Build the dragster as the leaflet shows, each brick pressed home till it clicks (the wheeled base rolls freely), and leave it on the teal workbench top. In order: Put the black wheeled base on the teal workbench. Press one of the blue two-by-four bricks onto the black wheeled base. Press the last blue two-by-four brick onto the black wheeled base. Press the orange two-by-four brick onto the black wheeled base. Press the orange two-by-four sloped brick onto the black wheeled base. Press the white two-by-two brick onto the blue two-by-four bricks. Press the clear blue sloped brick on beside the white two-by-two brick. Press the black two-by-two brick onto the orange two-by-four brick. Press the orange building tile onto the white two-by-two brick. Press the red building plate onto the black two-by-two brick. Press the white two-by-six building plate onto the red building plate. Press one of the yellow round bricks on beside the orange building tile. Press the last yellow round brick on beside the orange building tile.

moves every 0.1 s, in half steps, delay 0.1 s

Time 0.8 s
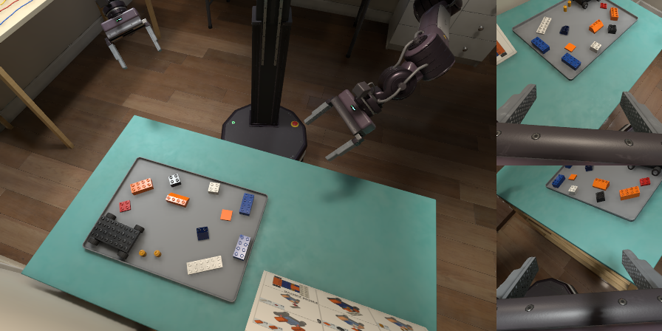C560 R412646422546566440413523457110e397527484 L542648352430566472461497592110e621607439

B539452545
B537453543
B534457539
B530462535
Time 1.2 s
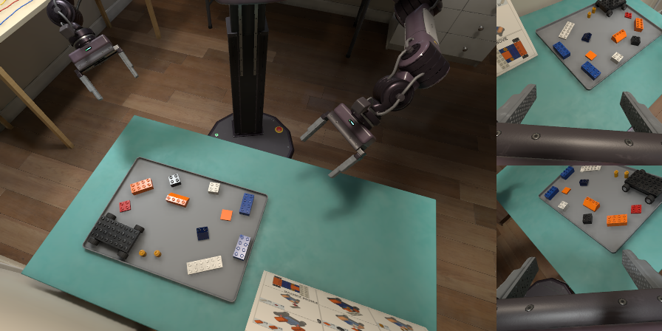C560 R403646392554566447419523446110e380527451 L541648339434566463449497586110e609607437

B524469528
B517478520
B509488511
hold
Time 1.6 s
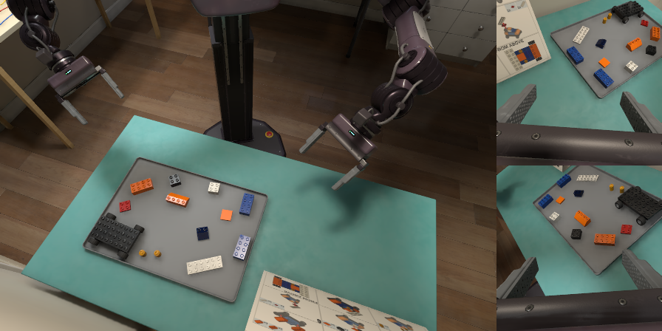C560 R400646376557566451423523440110e374527434 L541648333437566459443497582110e602607435

hold
hold
hold
hold
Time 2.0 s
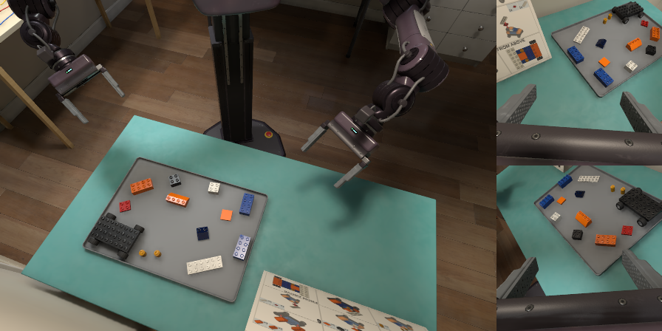C560 R401646378557566451423522441110e373527434 L542648334437565458443498582110e602607435

hold
hold
hold
hold
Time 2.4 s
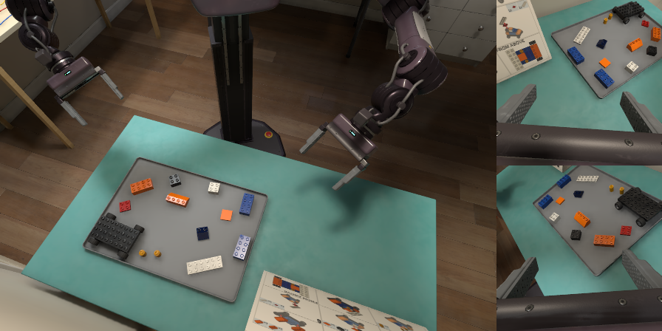C560 R400646377557566451423523441110e373527434 L541648333437566459443498582110e602607435

hold
R502502501 L501502503
R502510501e498512499 L499510502e498510496
R501522503e500524500 L501522503e498524496
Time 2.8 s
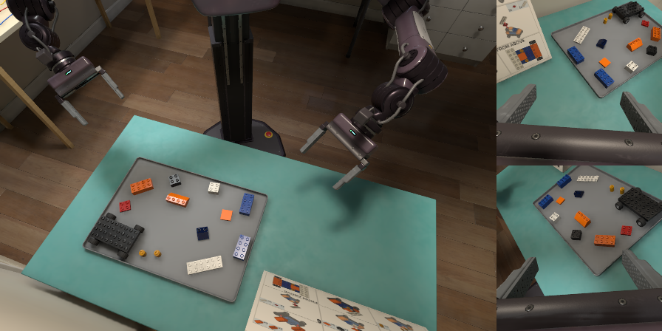C560 R400647377557566451423523440110e373528434 L541649334437566459443498582110e602608435

R501534503e500538500 L502534501e498536496
R501544503e497546498 L502544501e498542496
R502548501e495550497 L501548503e497544498
R501546503e495548497 L501546503e498542499
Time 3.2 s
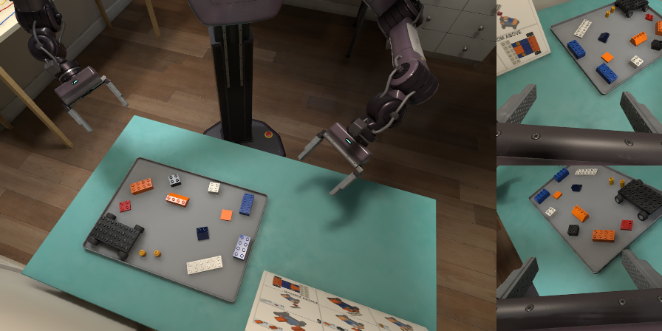C560 R400657377557566451423523440110e372538433 L541659334437566459443497582110e602617435

R501540503e498542499 L501540503e499540497
R501536503e500540500 L503536502e499540497
R501536503e500538500 L503536502e498540496
R501536503e500538500 L501536503e498538496
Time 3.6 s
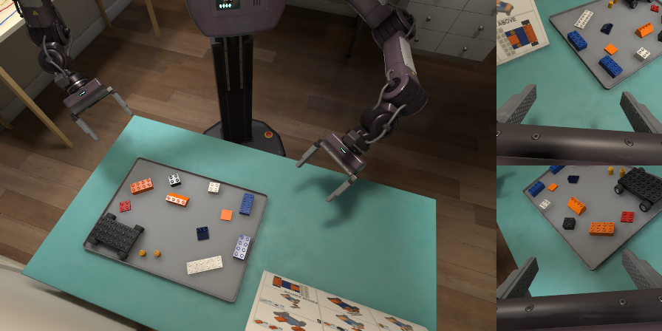C560 R400666377557566451423523440110e372547433 L541668334437566459443498582110e602626435

R502536501e501538498 L501536503e498538496
R502536501e501538498 L502536501e499538497
R501538503e500540500 L502538501e499540497
R501536503e500540500 L501538503e498540496
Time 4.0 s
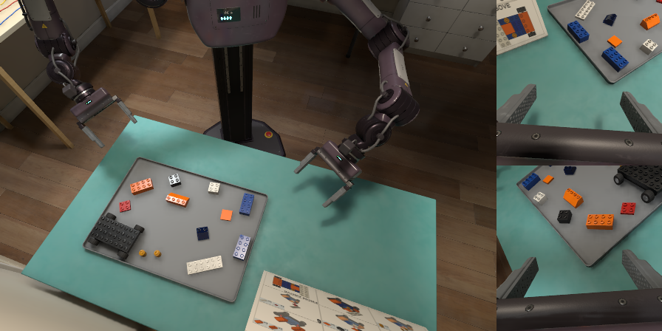C560 R400675377557566451423523441110e372556433 L541677333437566459443498582110e602634435

R501530503e503534502 L501530503e499538497
R501518503e507522504 L501516503e500528496
hold
R503498502
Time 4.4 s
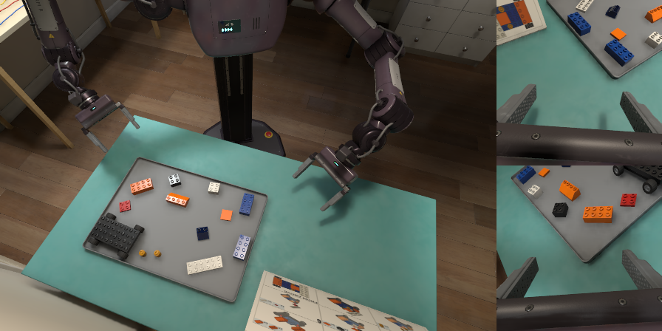C560 R400679377557566451423523441110e374560434 L541681333437566459443498582110e602640434

hold
hold
hold
R502488489499498502500 L517494511500496500500
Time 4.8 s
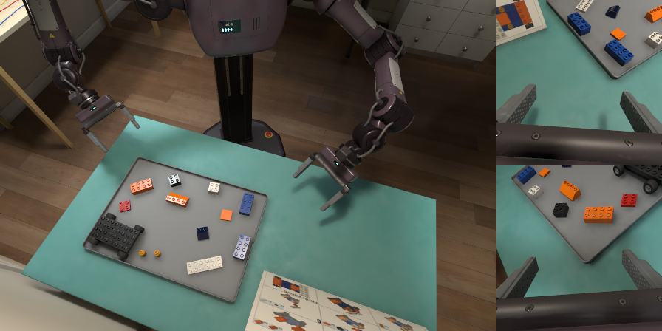C560 R400679377557566451423523441110e373560434 L541681334437566459443498582110e602640434

R501480479499494502500 L530488517500494500500
R501484487e496502521 L522492514
R502494497e487512542
Re486518548 L501498503
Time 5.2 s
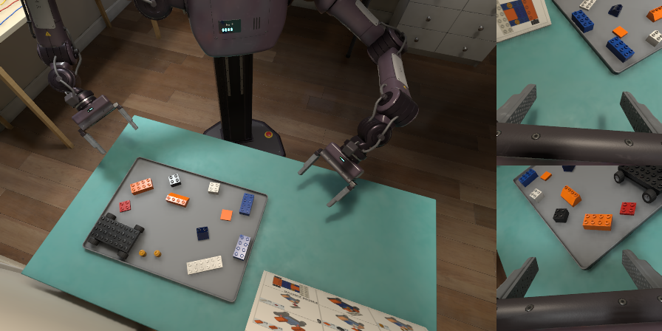C560 R401676374558566452424522438110e373560439 L545680336438566457441498581110e605639438

Re487520546
Re488522545
Re489524543
Re490528541
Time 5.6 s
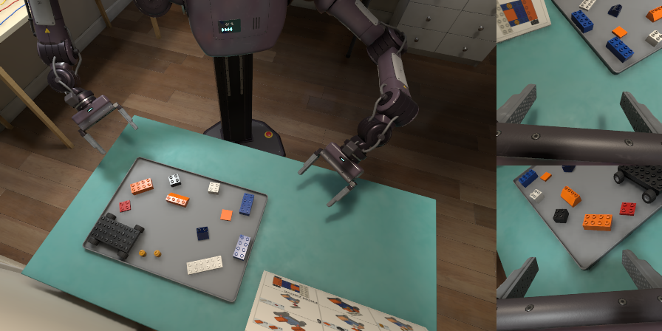C560 R401677374558566452424522438110e370565449 L545680336438566457441497581110e605639438

Re492528542
Re492530542
Re492532538
Re493534536
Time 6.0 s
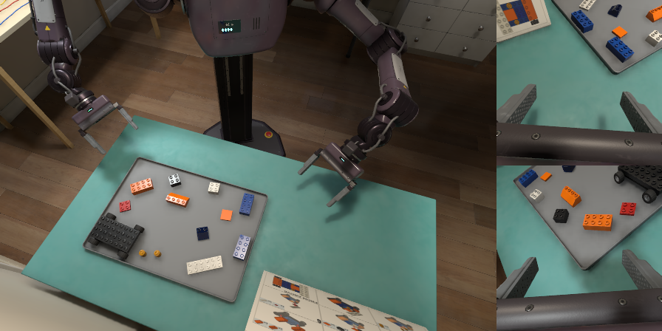C560 R401677374558566452424522438110e369571459 L545679336438566457441497581110e605639438

Re493536536
Re494538534
Re495540533
Re497542531
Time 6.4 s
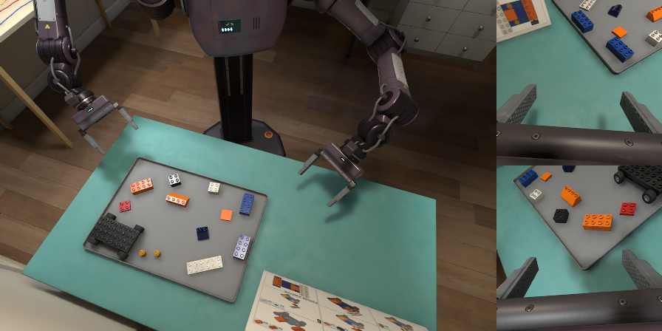C560 R401677374558566452424522438110e368579467 L545680336438566457441497581110e605639438

R500498493497498501466e494542520 L508496505500496500500
R503498459496492502500e480538475 L538484522498490499500
R508496424494484506500e469534430 L569472537497484501500
R511498405491478506500e467536407 L584466543499480502500
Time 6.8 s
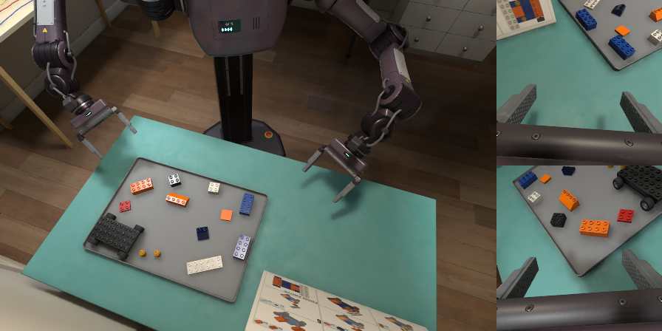C560 R401676365560565454428519433109e364588463 L553676340442565452435498576110e609637446

R510502399491478506500e474538397 L588464548500480500500
R509504401492480505500e482540398 L588464548498480499500
R508504403491480503500 L587464549497480501500
R510504404491478503500 L587464549499480502500
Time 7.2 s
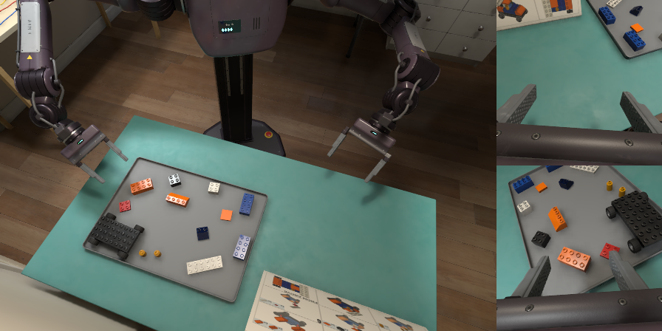C560 R403678342565565461440512421076e360597440 L573669350450565443424499565110e617625465

R511504402490478505500 L590464549497480501500
R509506406491480503500 L585466545498480499500
R506504409491482503500 L578466546500482500500e492344545
R505510411491482503500 L578466546498482499500e478370538
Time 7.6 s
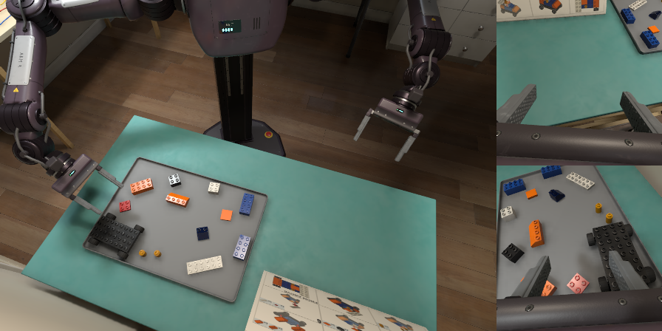C560 R406679321570564467454505411076e364607418 L591661360459565436415499553110e618594479

R507518416492482502500e554532390 L581466545497482501500
R507522441494486501500 L564474537497486501500
R503522466495494504500 L546480525498490499500
R499518490 L525490516
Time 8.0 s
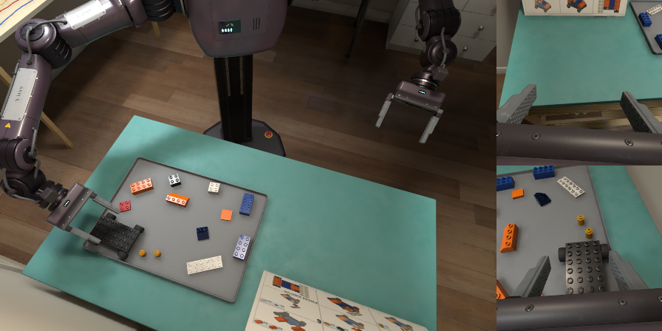C560 R407684307573563472464500407076e374612400 L605655368467564431410500543110e613578486

hold
R499500502500500500500
R499500502
hold
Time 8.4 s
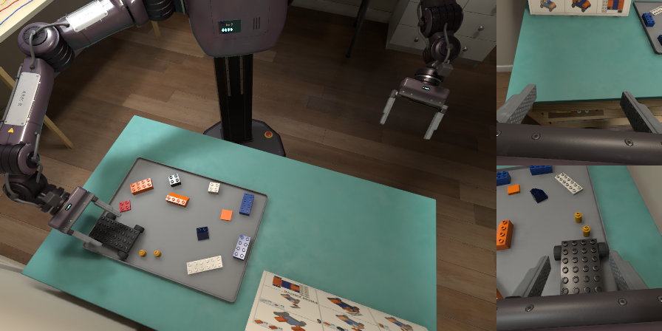C560 R407685306572563472464500407076e374612399 L606655369467564431410500543110e612578486

hold
hold
L500498504
R500496504 L500498504
hold
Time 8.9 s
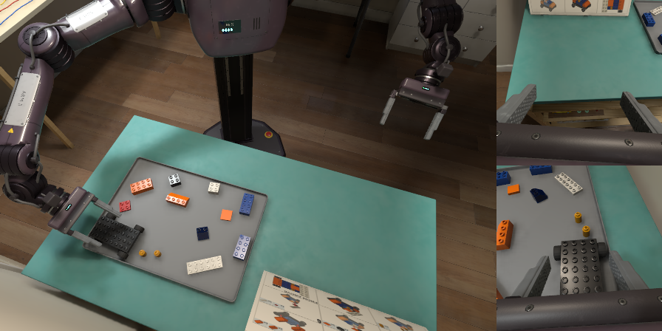C560 R407685306572563472464500407076e374612399 L606655369467564431410500543110e612578486

hold
hold
R501510503
R501524503498500499500
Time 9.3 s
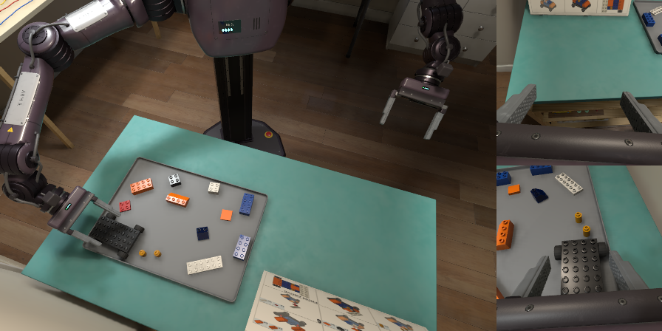C560 R407686307572563472464500407076e374613399 L606655369467564431410500543110e612578486

R501536503
R501540503500502500500
R501536503
R500528504
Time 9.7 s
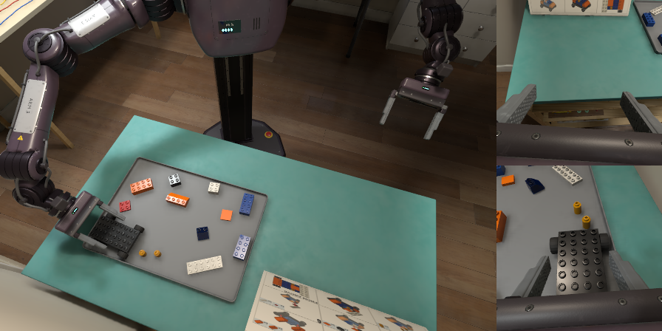C560 R407694307572563472463500407076e376616398 L606655369467564431410500543110e612578486

R501514503
hold
hold
R501498503498500499476
hold
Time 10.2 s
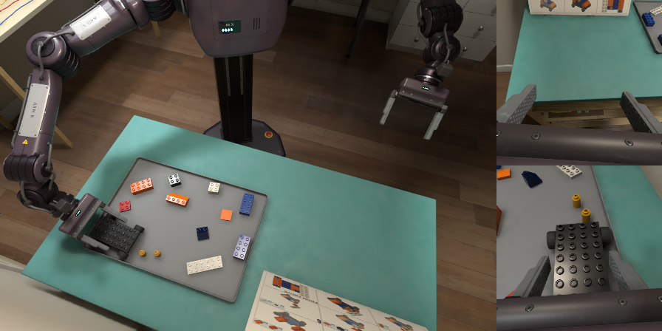C560 R407696307572563471463500407076e376617398 L606655369467564431410500543110e612578486

hold
hold
hold
hold
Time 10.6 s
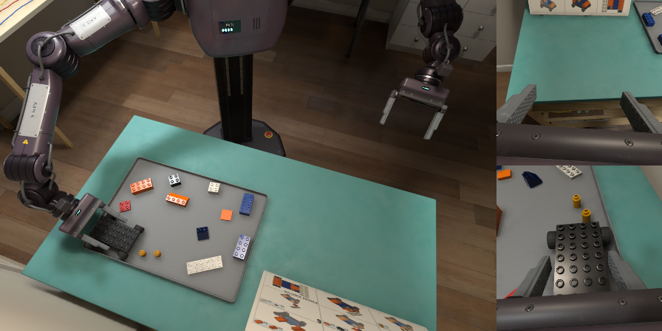C560 R407696307573562471463500407067e376617398 L606655369467564431410500543110e612578486

hold
hold
R501496503
R501488503
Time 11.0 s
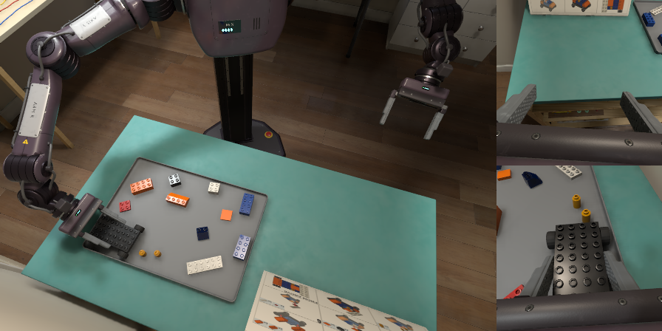C560 R407696307573562471463500407063e376617398 L606655369467564431410500543110e612578486

R498476503
R500464504
R506456506
R531454508500498500500
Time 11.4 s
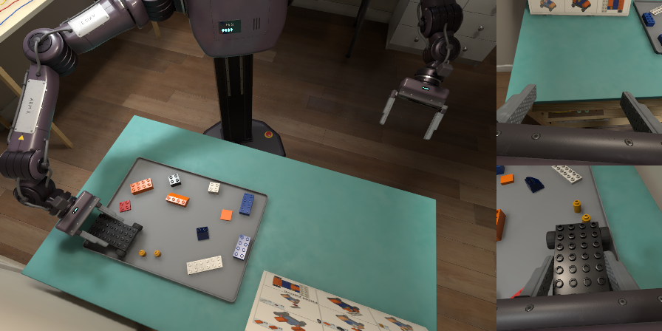C560 R407690307572562471463499407063e374614400 L606655369467564431410500543110e612578486

R561460516500494500500
R587472520500492500500
R599482524500492500500
R604486527500492500500
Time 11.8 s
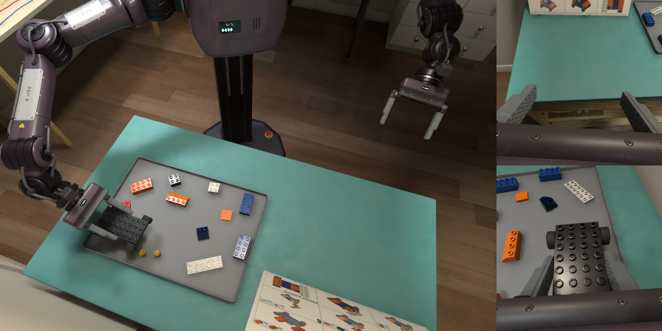C560 R422683310573563474467500406063e371612403 L606655369467564431410500543110e612578486

R604488527500492500500
R605488525500490500500
R605488525500490500500
R605488525498492499500
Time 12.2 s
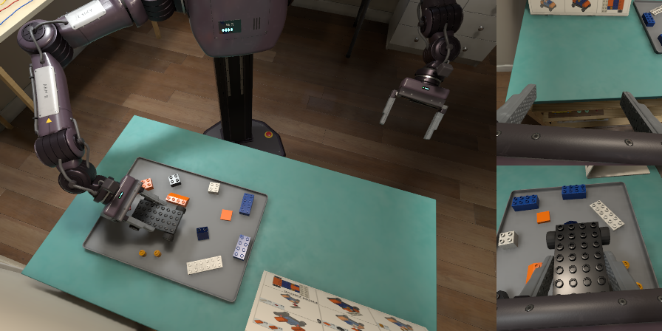C560 R442681315575563479473500404063e372613402 L606655369467564431410500543110e612578486

R604488527499492497500
R604488527501492498500
R602488526500492500500
R602488526500490500500
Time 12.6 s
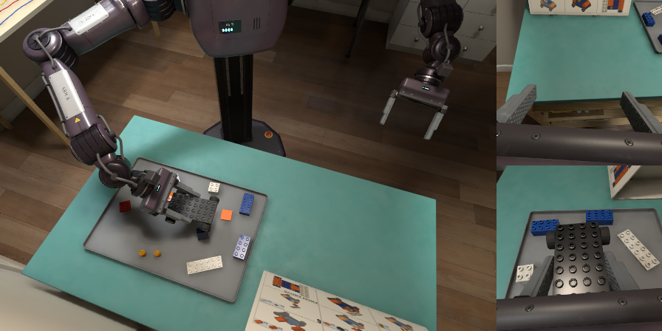C560 R469679321576563484480500402063e378617395 L606655369467564431410500543110e612578486

R602488526500490500500
R605488525500492500500
R602488526498492499500
R602488526498492499500
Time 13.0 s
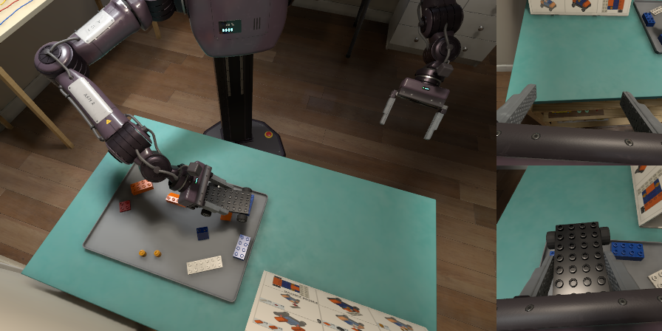C560 R492677327577563489487500401063e387620387 L606655369467564431410500543110e612578486

R602488526500492500500e563506455
R602488526500492500500
R602490526500492500500
R600500526500492500500
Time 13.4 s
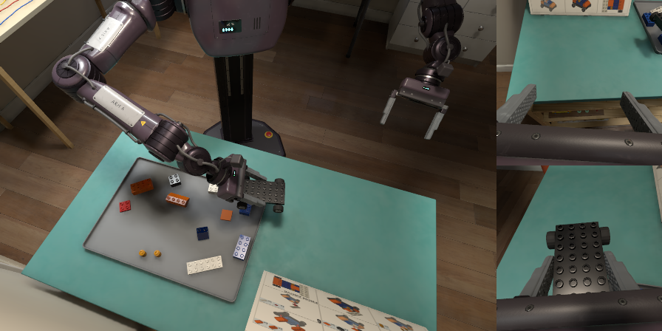C560 R516675332578563494493500400063e402622378 L606655369467564431410500543110e612577486

R595512523498492499500
R573544519498494499500
R548574514500496500500
R522578507
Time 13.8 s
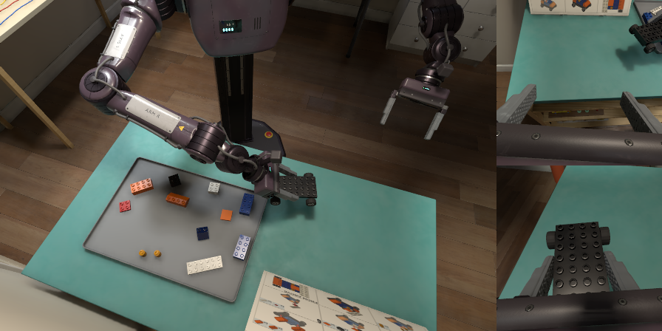C560 R535682337578563499499500400063e416627374 L606655369467564431410500543110e612577486

R502566501
R494548501
R496528502
R499516502
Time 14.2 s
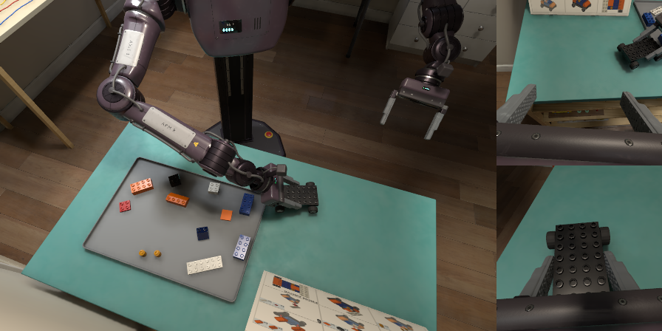C560 R537695337578563499499500400063e419631375 L606655369467564431410500543110e612577486

R499510502
R497504501
R497500501
hold
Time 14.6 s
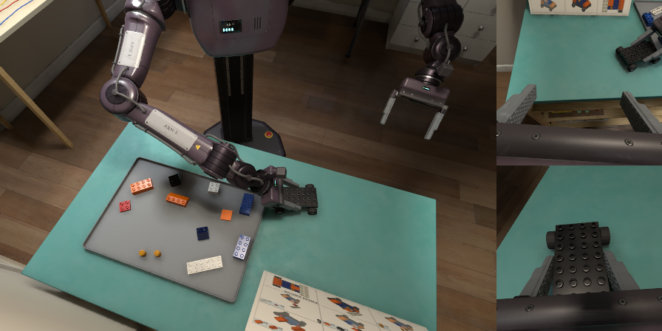C560 R537697337578563499499500400063e420632375 L606655369467564431410500543110e612577486

hold
hold
hold
R494500501
hold
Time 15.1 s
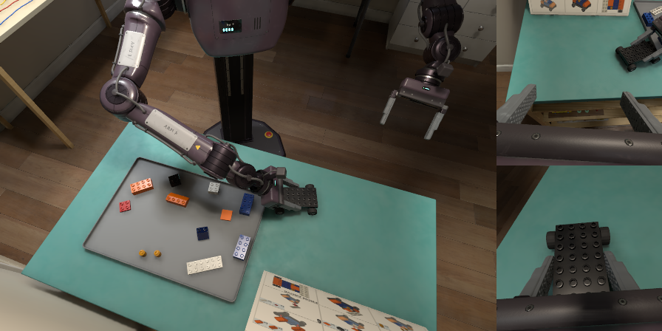C560 R537697337578563499499500400063e419632375 L606655369467564431410500543110e612577486

hold
hold
hold
hold
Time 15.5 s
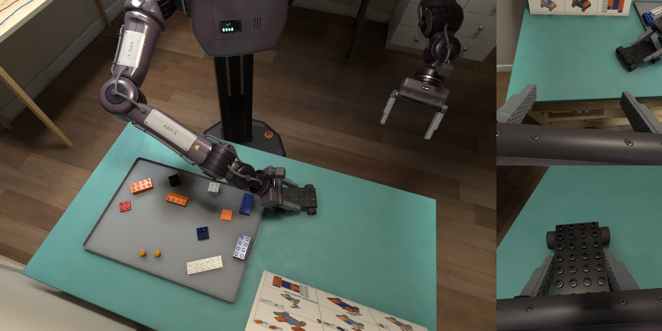C560 R536697337578563499499500400063e419632375 L606655369467564431410500543110e612577486

hold
R497500501500500500510
R497500501500500500509
hold
